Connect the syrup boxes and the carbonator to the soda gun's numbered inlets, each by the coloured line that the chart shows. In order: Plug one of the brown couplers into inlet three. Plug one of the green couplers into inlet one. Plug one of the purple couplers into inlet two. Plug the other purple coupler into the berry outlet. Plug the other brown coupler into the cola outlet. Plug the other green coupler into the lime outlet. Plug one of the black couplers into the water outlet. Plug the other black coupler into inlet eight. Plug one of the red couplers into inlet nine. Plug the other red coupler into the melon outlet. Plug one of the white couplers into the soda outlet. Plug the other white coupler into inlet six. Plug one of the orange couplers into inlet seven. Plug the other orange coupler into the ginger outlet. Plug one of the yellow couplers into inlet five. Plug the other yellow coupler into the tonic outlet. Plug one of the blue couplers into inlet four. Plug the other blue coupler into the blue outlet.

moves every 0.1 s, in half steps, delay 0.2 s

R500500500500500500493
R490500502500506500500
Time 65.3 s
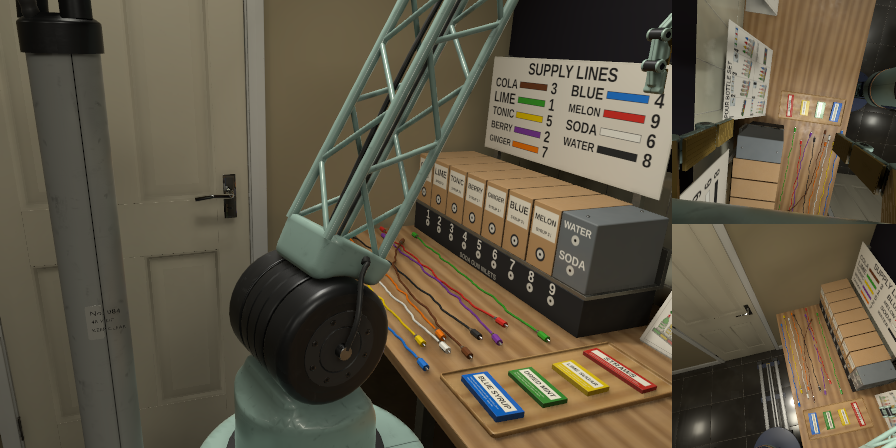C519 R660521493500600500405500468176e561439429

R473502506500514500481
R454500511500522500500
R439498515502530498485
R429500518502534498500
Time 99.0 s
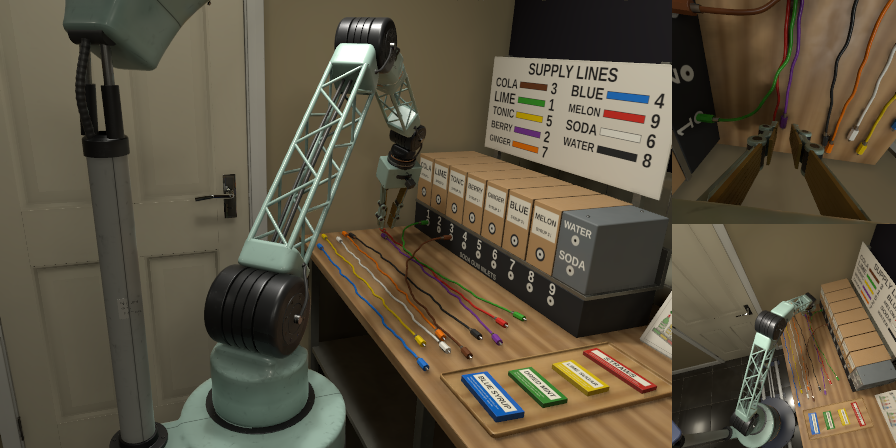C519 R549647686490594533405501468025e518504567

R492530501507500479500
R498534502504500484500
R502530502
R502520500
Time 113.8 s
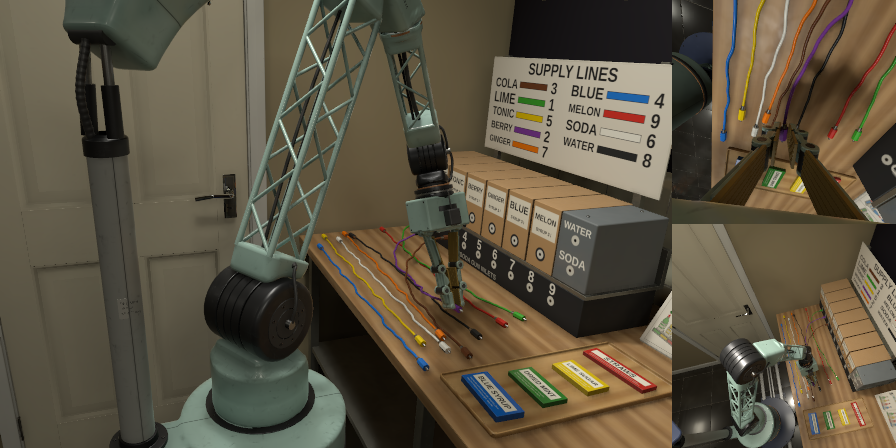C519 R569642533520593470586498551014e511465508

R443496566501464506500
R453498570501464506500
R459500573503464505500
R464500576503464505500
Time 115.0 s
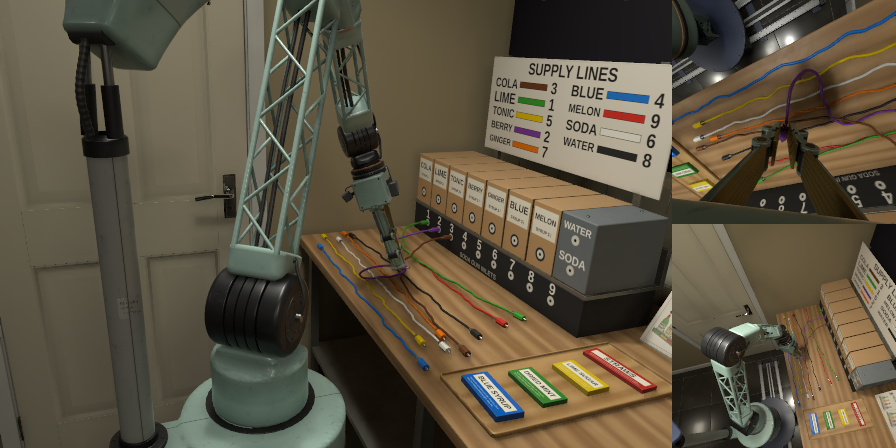C519 R545638580534594491520502598014e492465520

R560468584504472499500
R569466577505474497500
R574466574505478497500
R576466570505480497500
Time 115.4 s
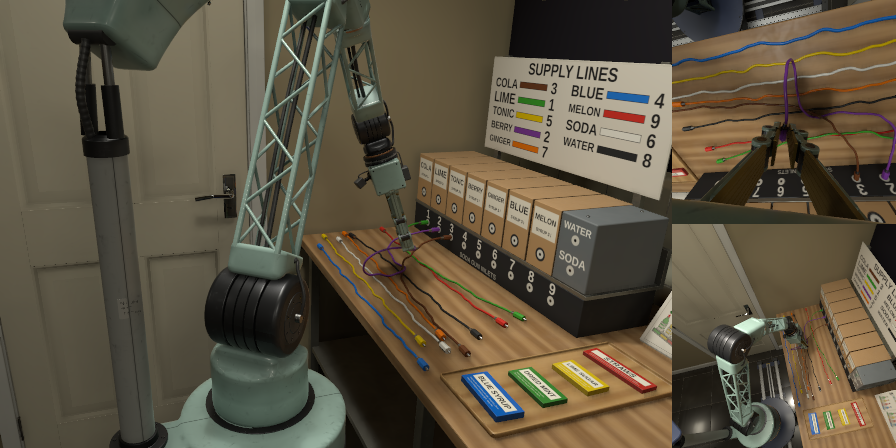C519 R554632600533594500496502600014e496468523

R576466570505480497500
R579468569505480497500
R581472567505482497500
R582482559503486496500
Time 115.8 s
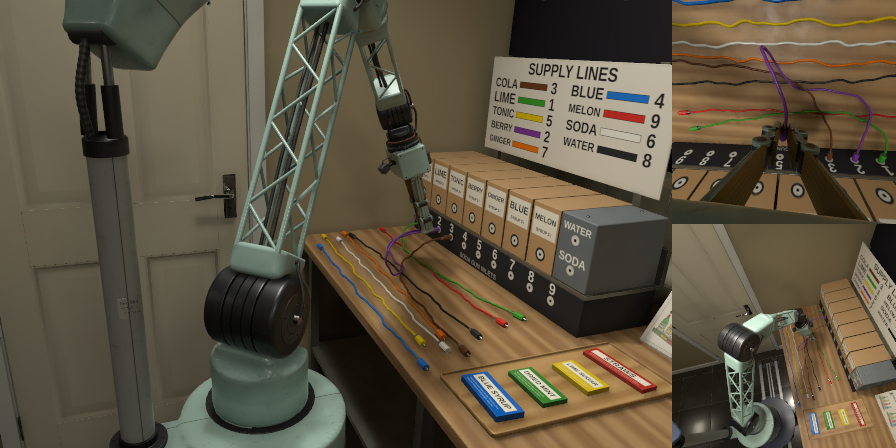C519 R570624616532594506480501598014e503471527

R582496549503490496500
R564508532
R542510516
R523508506
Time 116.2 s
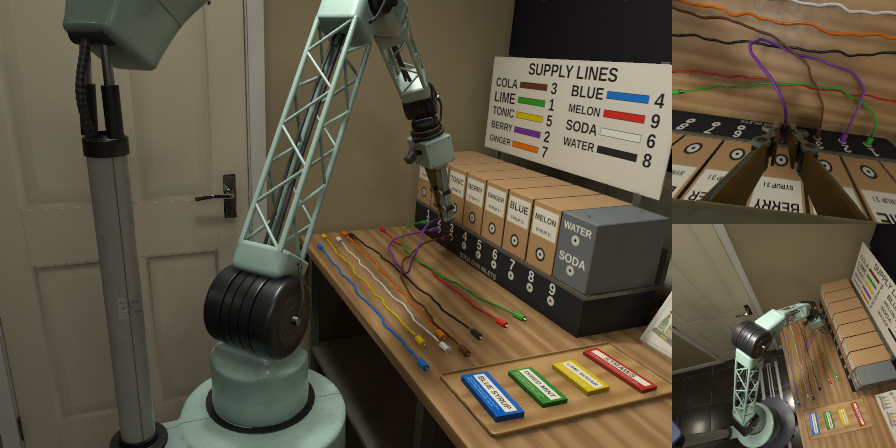C519 R587620629531595509469501595014e512477534

R514504504
R508502503
hold
hold
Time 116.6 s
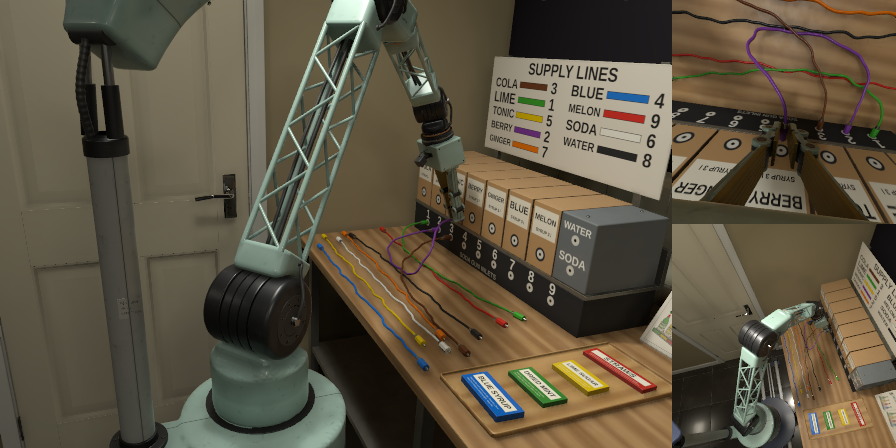C519 R594622631532594510468500595014e516480536

hold
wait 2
R514500504
R527498508
R527500508
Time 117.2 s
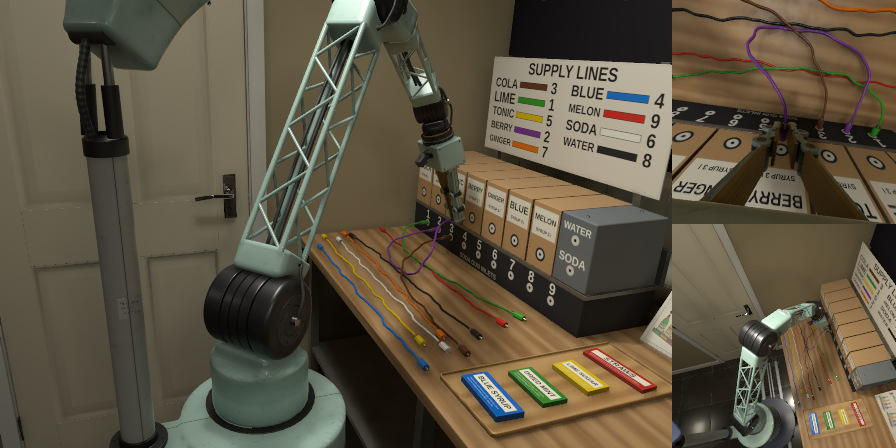C519 R594622631533594510468500595014e516480536

R519500505502500500500
R516500504
R516500504
R517500507
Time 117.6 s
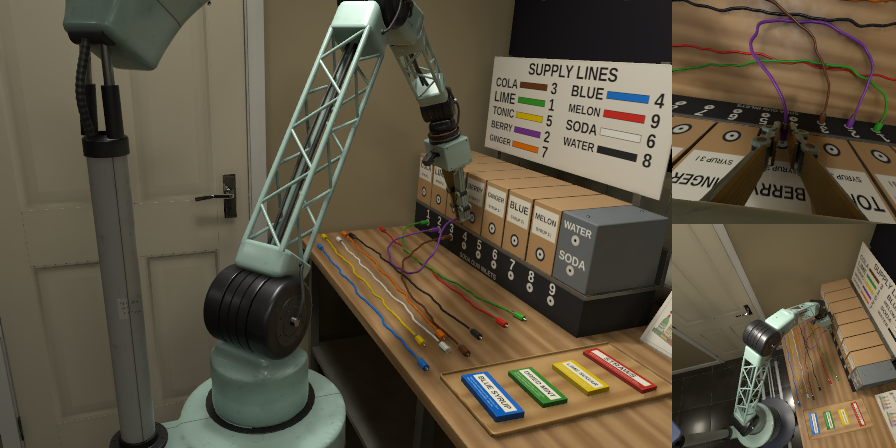C519 R599622633532594510468500595014e519482538

R519500507
hold
hold
hold
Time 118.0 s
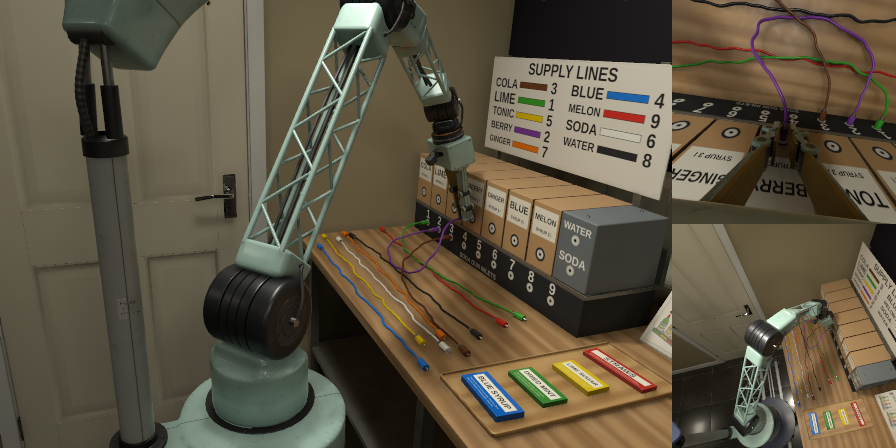C519 R601622634531595510468500595014e521483538

R502500500
R496500499
R496500497
hold
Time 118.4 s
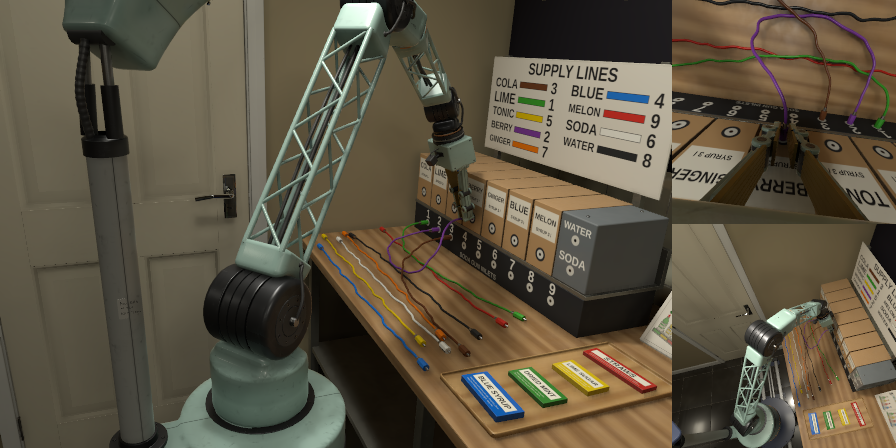C519 R601622634532594511468500595014e520483538

hold
R500500498
R502500498498500498510
hold
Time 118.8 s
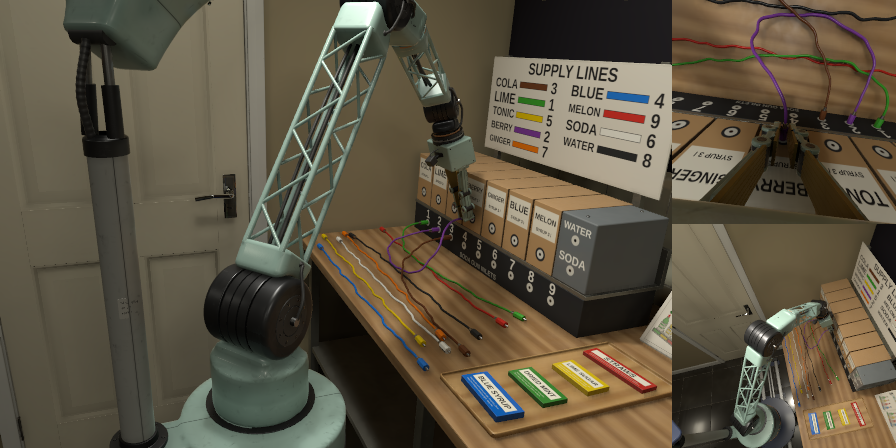C519 R601622634532594511468499595014e520482538

hold
hold
hold
hold
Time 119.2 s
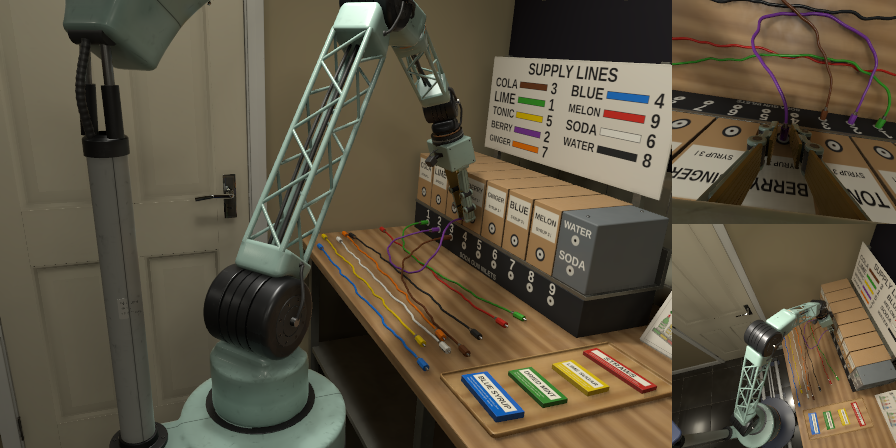C519 R602622634533594511468500595024e520482538

R484482496
R468464487500502500500
R455454465500510500500
R454466441500518502500
R464486420500526502500
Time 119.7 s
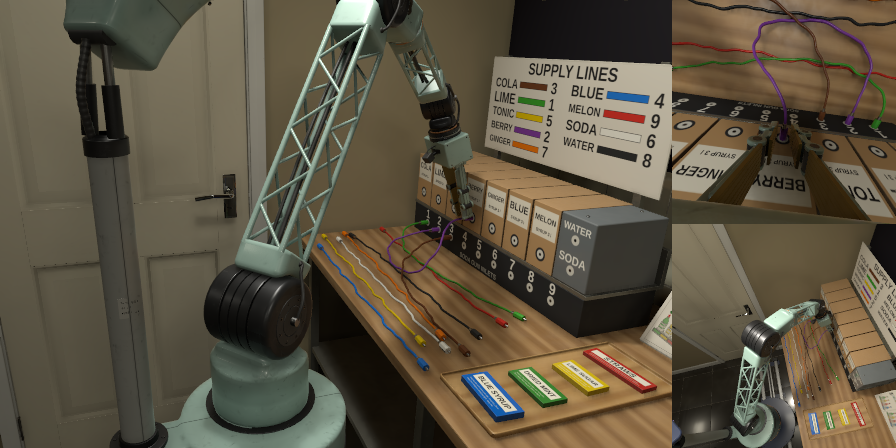C519 R598617632533594511468500595025e517480535

R478508408500534502500
R484524405498538502500
R485524401496538501500
R484522403496538501500
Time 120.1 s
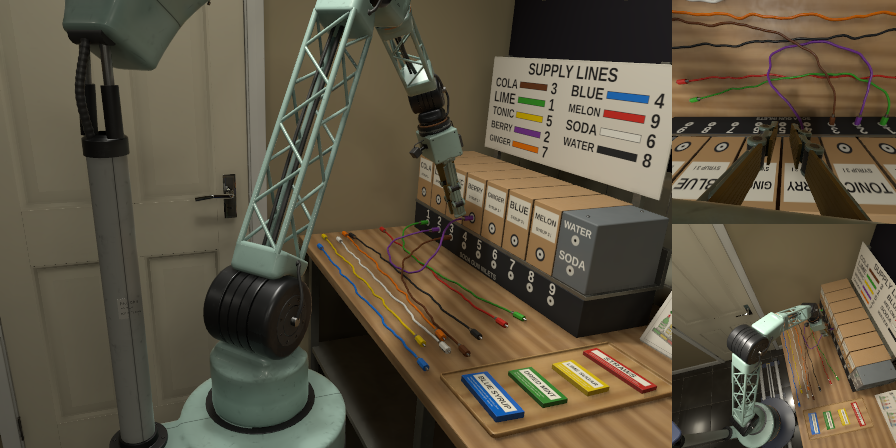C519 R590614616535594507487498599025e510472525

R486524403495538503500
R486522403495540503500
R485522401496540501500
R484524403496538501500
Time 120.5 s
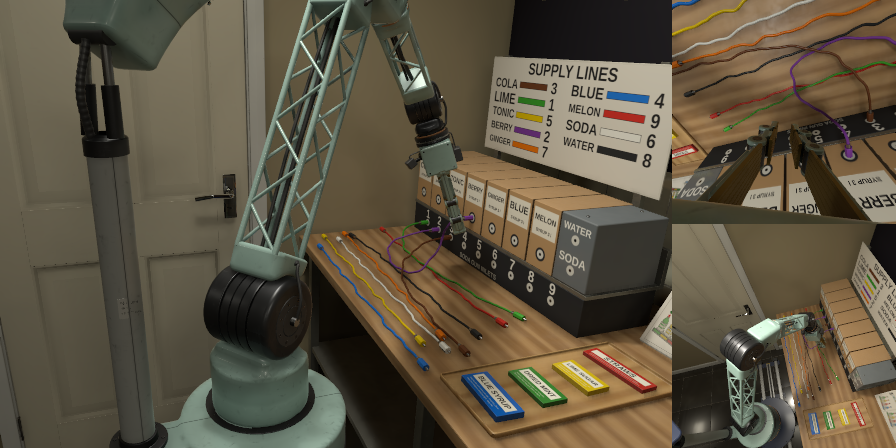C519 R587619595535594497515497599025e508468518

R484522403496538501500
R486522403495538503500
R484522403495538503500
R486524403496540501500
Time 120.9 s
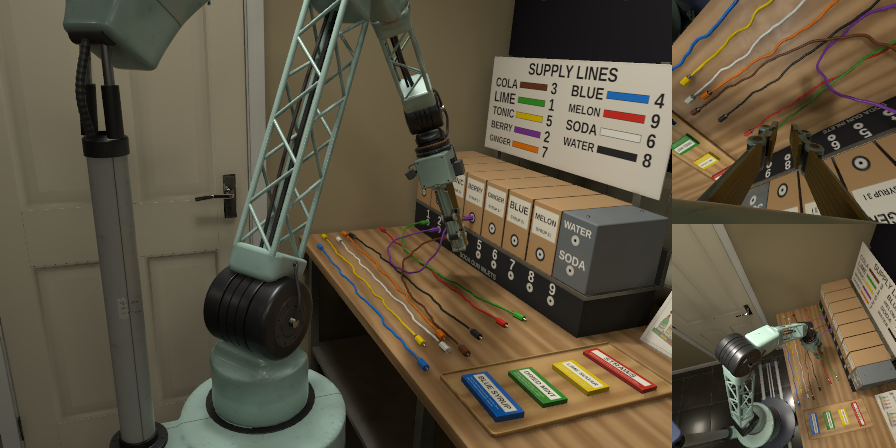C519 R583624574532594488542497591025e507465512

R484522403496540501500
R484522403496538501500
R484522403496538501500
R484522403496538501500
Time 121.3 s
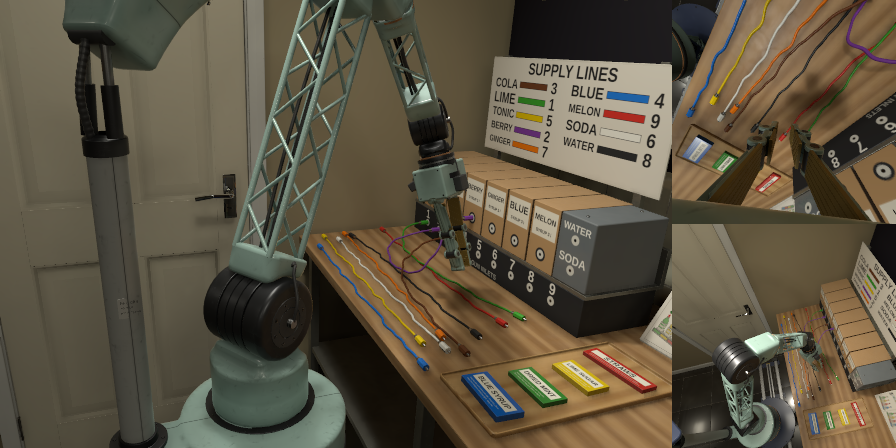C519 R580629553526594479566498575025e508463506

R484522403496538501500
R484522403498538502500
R484524405498538502500
R487534409496534501500
